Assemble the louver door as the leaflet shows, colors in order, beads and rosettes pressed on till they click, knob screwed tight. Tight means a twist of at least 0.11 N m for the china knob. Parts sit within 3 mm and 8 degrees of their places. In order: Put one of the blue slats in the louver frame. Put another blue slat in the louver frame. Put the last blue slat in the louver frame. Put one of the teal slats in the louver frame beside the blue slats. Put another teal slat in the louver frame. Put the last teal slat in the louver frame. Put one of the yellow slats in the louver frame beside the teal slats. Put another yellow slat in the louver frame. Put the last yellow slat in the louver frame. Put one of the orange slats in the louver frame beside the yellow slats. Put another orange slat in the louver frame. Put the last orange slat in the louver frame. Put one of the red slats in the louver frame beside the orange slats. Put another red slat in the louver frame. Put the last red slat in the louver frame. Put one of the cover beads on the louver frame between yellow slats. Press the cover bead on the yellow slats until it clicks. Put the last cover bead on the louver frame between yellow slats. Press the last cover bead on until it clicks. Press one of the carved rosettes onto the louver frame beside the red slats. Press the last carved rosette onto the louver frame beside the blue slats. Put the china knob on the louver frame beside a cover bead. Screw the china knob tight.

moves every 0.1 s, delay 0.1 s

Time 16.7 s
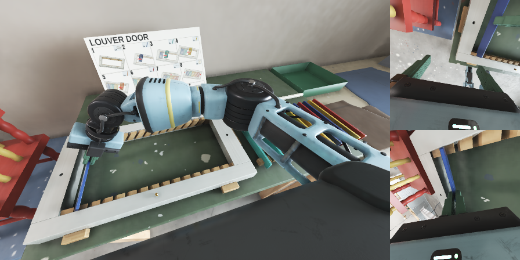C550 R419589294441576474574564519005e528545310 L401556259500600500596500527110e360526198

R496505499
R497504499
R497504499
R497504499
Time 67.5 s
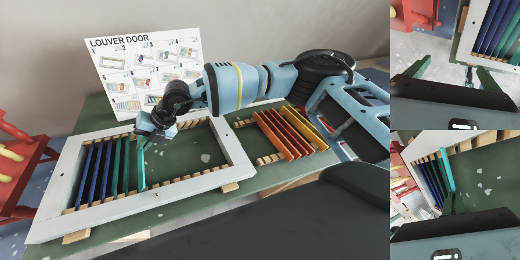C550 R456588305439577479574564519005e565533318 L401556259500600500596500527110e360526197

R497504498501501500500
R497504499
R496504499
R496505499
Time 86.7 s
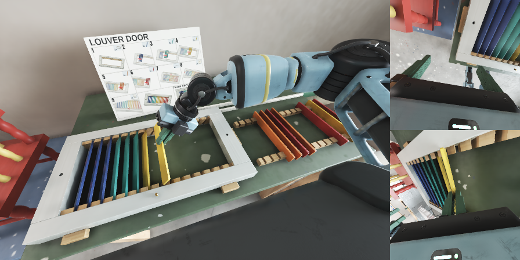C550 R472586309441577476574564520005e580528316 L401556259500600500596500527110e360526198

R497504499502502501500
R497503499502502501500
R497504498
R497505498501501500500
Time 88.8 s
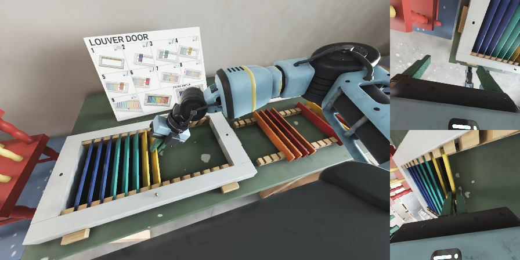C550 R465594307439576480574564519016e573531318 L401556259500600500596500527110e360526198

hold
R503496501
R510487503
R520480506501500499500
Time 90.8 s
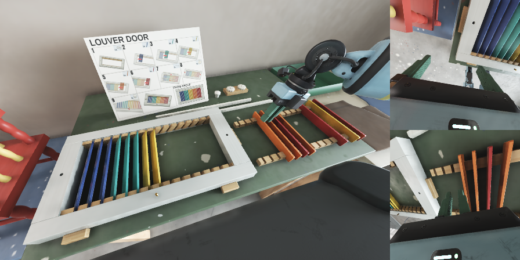C550 R571582332473596490593528525016e635530279 L401556259500600500596500527110e360526198

R565499516502500492500
R565499515502500492500
R565498515502500491500
R565498516502500491500
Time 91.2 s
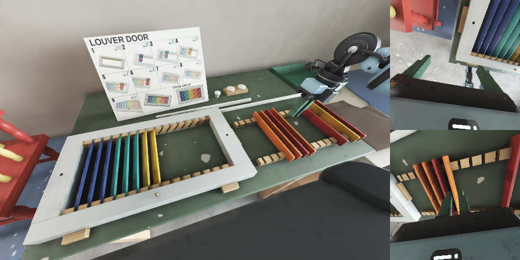C550 R595582338483598493595519526016e638532274 L401556259500600500596500527110e360526198

R566498516502500491500
R565499516502500491500
R562499515502500492500
R553500513502500493500
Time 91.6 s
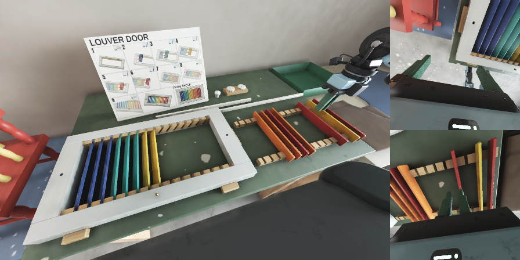C550 R627581345495600496596506527016e639533272 L401556259500600500596500527110e360526198

R535507509501500495500
R518512505501500496500
R507508502
hold
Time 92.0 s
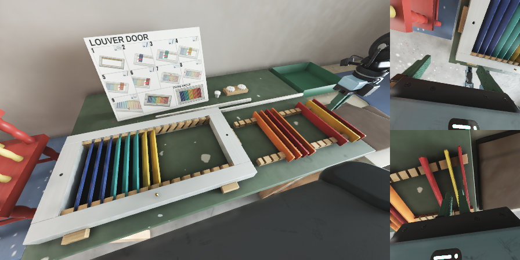C550 R637584347500600497596500527016e639533272 L401556259500600500596500527110e360526197

hold
R500510501
R500519501
R499521501
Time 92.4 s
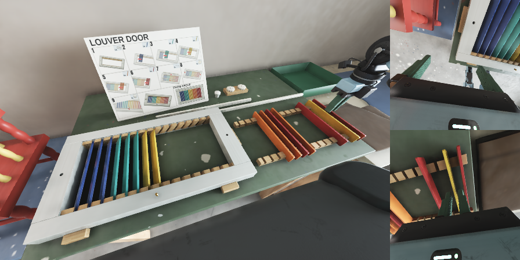C550 R637588348501600497596500527016e639534273 L401556259500600500596500527110e360526198

R499519500501500501484
R500511500
R500503500500500500500
hold
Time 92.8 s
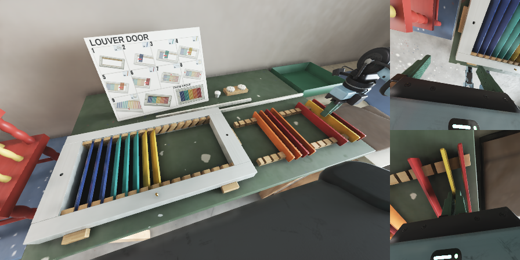C550 R636593348500600498596501527005e639535272 L401556259500600500596500527110e360526198

R500500500
R501492500
R499480499
R493467498500500501500
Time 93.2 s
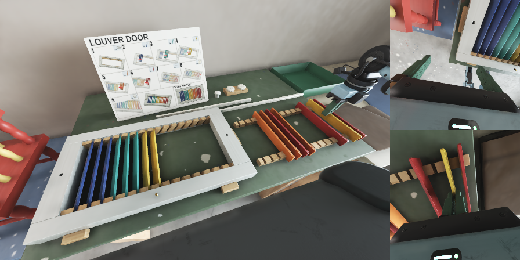C550 R636589347500600498596500527005e639534272 L401556259500600500596500527110e360526197

R484463496499500502500
R464476492498500504500
R446493488497499507500
R439501485497500508500
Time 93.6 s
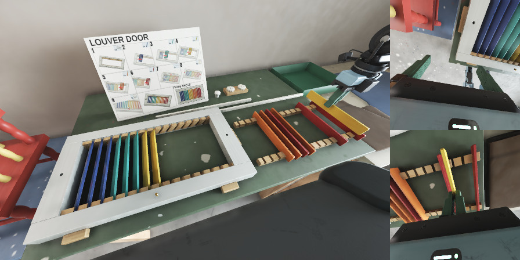C550 R622578344494600496596506527005e639533272 L401556259500600500596500527110e360526198

R437502485497500508500
R437501485497500509500
R436502485496500509500e495495509 Le501500500
R436502485496500509500
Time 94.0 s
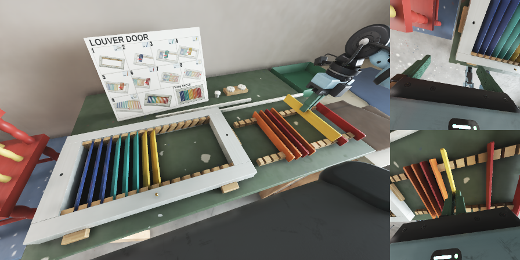C550 R594579338483598491595519526005e638533274 L401556259500600500596500527110e360526198

R436501486497500509500
R437502485497500508500
R437501485497500508500
R437501485497500509500e485495519
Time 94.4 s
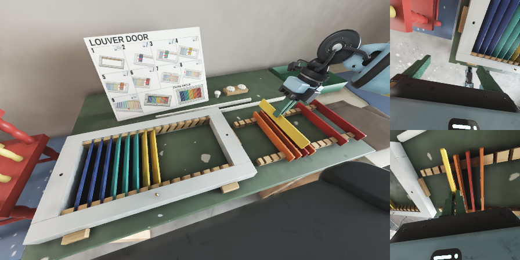C550 R567579331472595487592530525005e633531281 L401556259500600500596500527110e360526198

R437501486497500509500e483494522
R437501486497500509500e480495524
R437501485497500508500e478497525
R436501485497500508500e475497526
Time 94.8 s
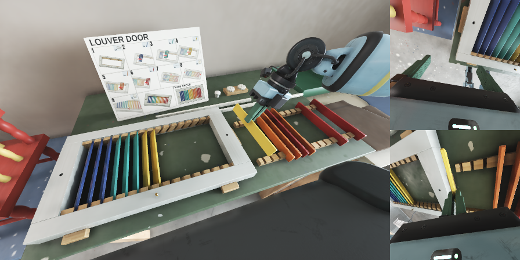C550 R540580325461591483588542524005e625529292 L401556259500600500596500527110e360526198

R437501486497500509500e472497526
R437501485497500509500
R437500485498500509500
R437500486498500509500
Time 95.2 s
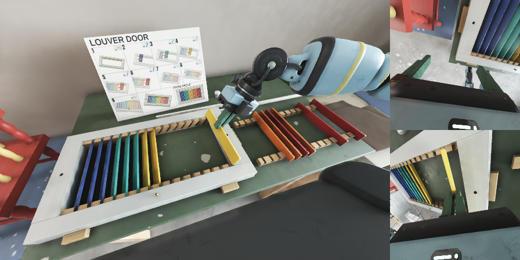C550 R512580319451585479582553522005e611529303 L401556259500600500596500527110e360526198

R438501486497500508500
R441502486497500508500e459503521
R447504487498500507500e461502517
R462507491499500505500
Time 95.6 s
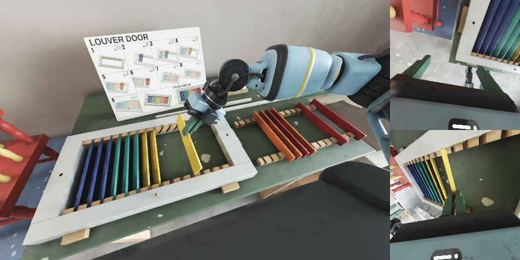C550 R488581313442578476576562520005e594530312 L401556259500600500596500527110e360526198

R477510494
R490508498
R497502500
hold
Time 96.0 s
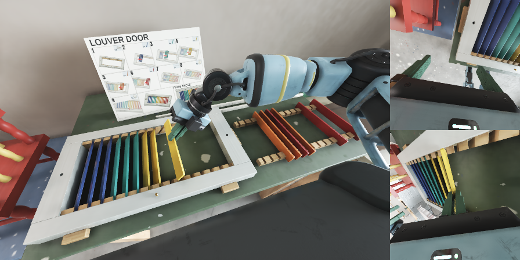C550 R481584311441577476574564520005e589532314 L401556259500600500596500527110e360526198

hold
R499501500
R498502500
R497503500
R497503499
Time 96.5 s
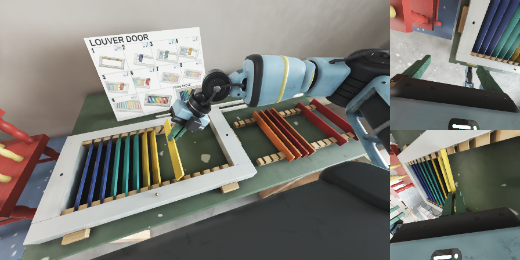C550 R481584311441577476574564520005e589532314 L401556259500600500596500527110e360526198

R497504499
R496505499
R496505500
R497504501501501500500
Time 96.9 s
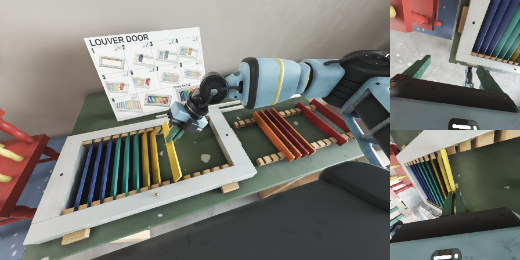C550 R479586311441577476574564520005e587533315 L401556259500600500596500527110e360526198

R497504500502502501500
R497504499502502501500
R497504498
R497504498501501500500
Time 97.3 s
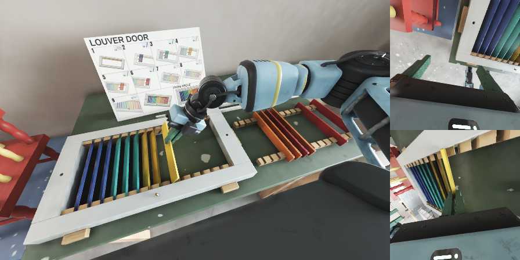C550 R478588311439577479574564519005e586533315 L401556259500600500596500527110e360526198

R497505499502501501500
R497504499
R497504499
R496505499
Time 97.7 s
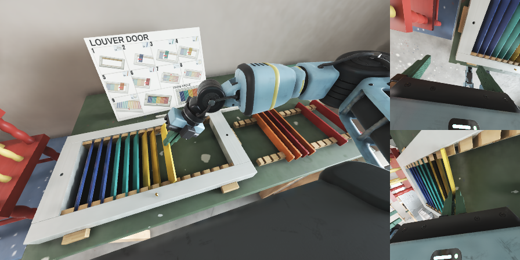C550 R476590310439576481574564519005e585533316 L401556259500600500596500527110e360526198

R496505499
R497504500
R497504500
R497505499
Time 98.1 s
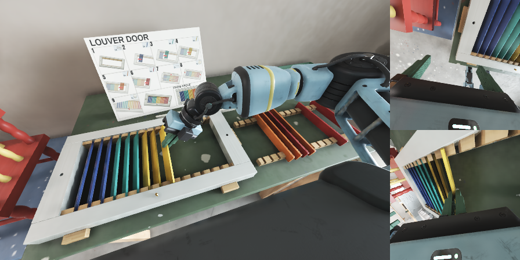C550 R475592310439576481574564519005e583534316 L401556259500600500596500527110e360526198

R496505499
R497505499
R497504499
R497503499
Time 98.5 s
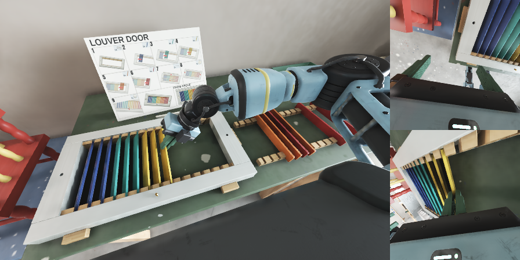C550 R473594309439576481574564519005e582535316 L401556259500600500596500527110e360526198

hold
hold
R500502500500500499511
hold
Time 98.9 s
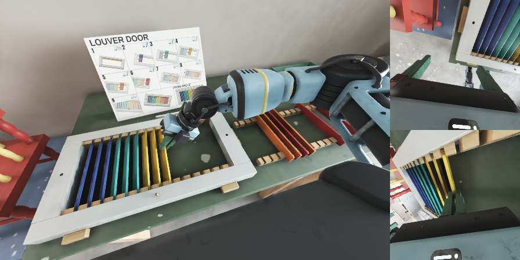C550 R473594309439576481574564519006e581535316 L401556259500600500596500527110e360526198

hold
hold
R500499500
R505492501
R513484504
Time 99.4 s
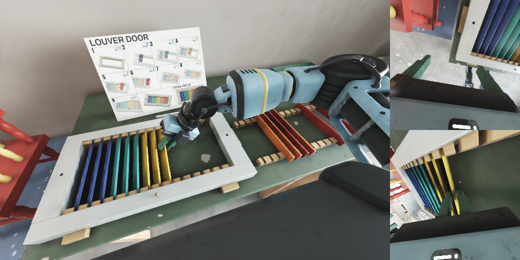C550 R473593309439577481575564519016e582534316 L401556259500600500596500527110e360526197

R527478508501500498500
R541477510501500495500e534483489
R552484512502500492500e536484486
R558493512503500488500e537486484
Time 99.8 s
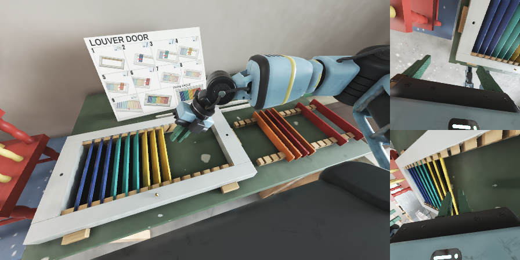C550 R487585313443580482578560520016e591530313 L401556259500600500596500527110e360526197

R561497512503500486500e535490482
R562497513504499486500e535491480
R562498513504499486500e533492479
R562497512504500486500e529495479
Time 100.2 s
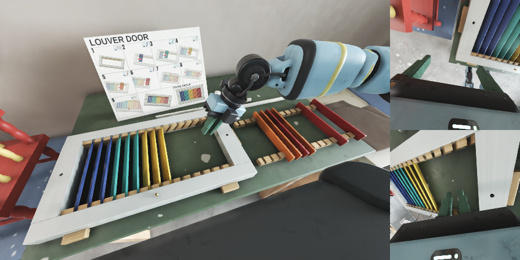C550 R517583319462591487588540524016e611524303 L401556259500600500596500527110e360526197

R563497513503500486500e528496478
R563498513503500486500
R562497513504500486500
R563497513504500485500
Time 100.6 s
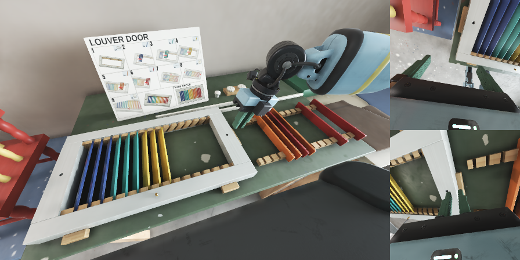C550 R544581324480598493594521526016e623524293 L401556259500600500596500527110e360526197

R560497512504500486500
R555498511503500487500e516503482
R540504509502500490500e510501488
R523510506501500494500
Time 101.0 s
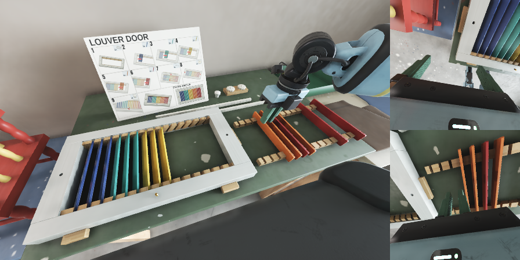C550 R566581328498600497596503527016e630526285 L401556259500600500596500527110e360526198

R510510503501500497500
hold
hold
hold
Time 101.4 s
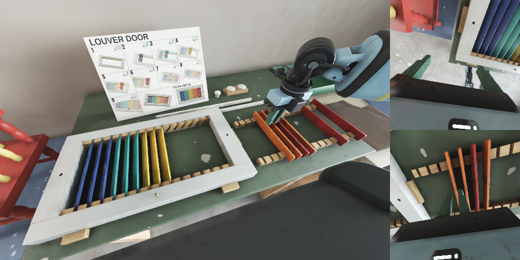C550 R569583329500600498596501527016e630526284 L401556259500600500596500527110e360526198

R500510499
R501519499
R502522499
R501519499500500500484
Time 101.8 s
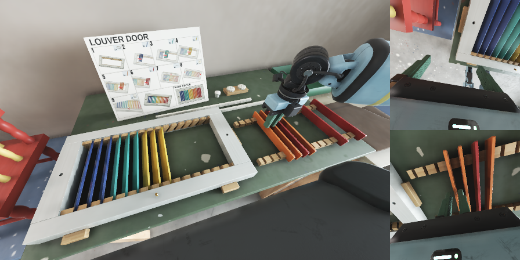C550 R569589329500600498596500527016e631528284 L401556259500600500596500527110e360526198

R501511499
hold
hold
R500499500
R500490500
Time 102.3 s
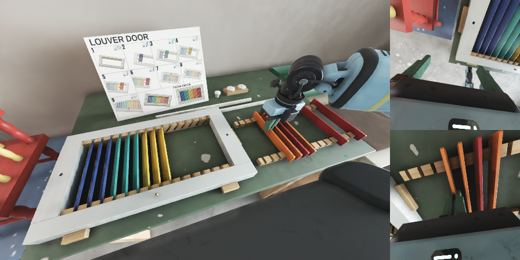C550 R570593328500600498596500527005e631529284 L401556259500600500596500527110e360526198

R498478500
R490468498499500502500
R478464495498500505500
R459477492496500510500e486487514
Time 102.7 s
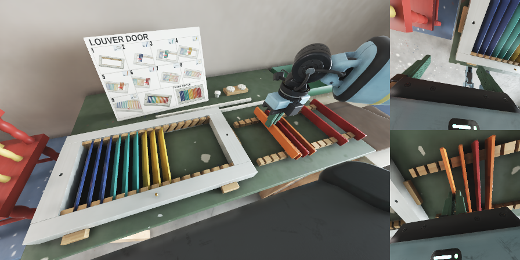C550 R566582328498600497596503527005e630526285 L401556259500600500596500527110e360526198

R441494489494499514500e480490521
R434502488494499516500e477493523
R432504488494500517500
R432503487494500517500
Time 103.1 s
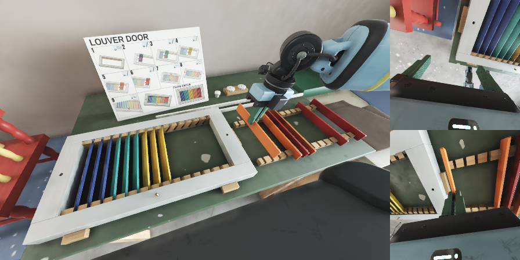C550 R541579323478597489593524526005e620523295 L401556259500600500596500527110e360526198

R431502487494499517500
R431502488494500517500e470504523
R433502488494500517500
R437502488495500516500
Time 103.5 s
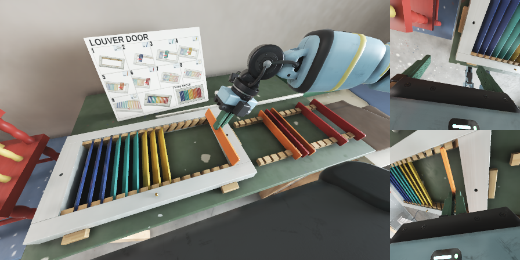C550 R515580319458589481586545523005e610524303 L401556259500600500596500527110e360526198

R443503489495500515500
R458508492497500510500
R475511494499500505500
R488508497
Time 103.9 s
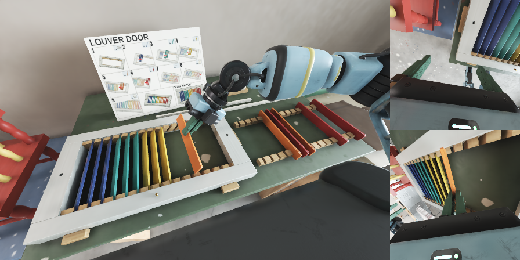C550 R490582314442577475575563520005e596530312 L401556259500600500596500527110e360526198

hold
hold
hold
R500501499
R499502499
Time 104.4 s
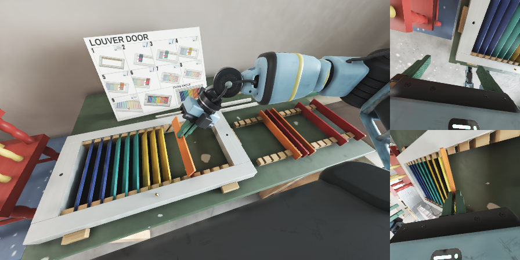C550 R488583313441577476574564520005e595531312 L401556259500600500596500527110e360526198

R498503499
R497504499
R497504499
R496504500
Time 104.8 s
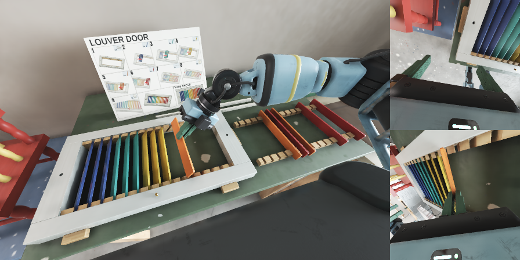C550 R488585313441577475574564520005e595531312 L401556259500600500596500527110e360526198

R496504501e497497501
R497504500501501501500e496498501
R497504499502502501500
R497505498502502501500
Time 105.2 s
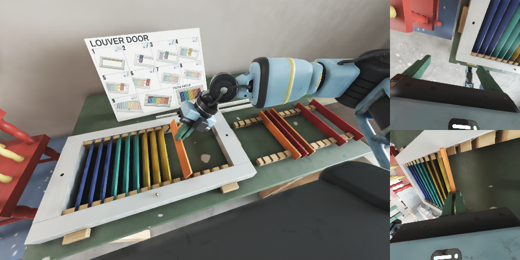C550 R486587313440576477574564519005e593531313 L401556259500600499596500527110e360526198

R497503499
R497504499501501500500
R497505499
R497504499501500500500
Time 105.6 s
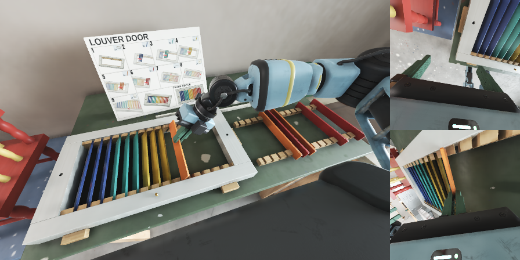C550 R485588312439577479574564519005e593531313 L401556259500600500596500527110e360526198

R497505499501500500500
R497505499
R497505499
R496505499
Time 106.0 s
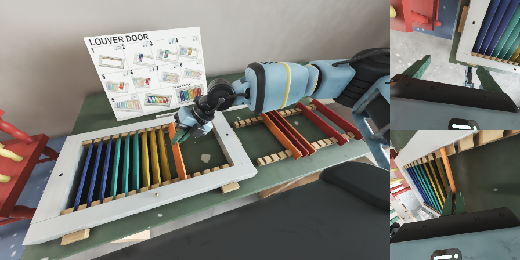C550 R483590312439577480574564519005e591531314 L401556259500600500596500527110e360526198

R496505499
R497504499
R497504499
R497504499
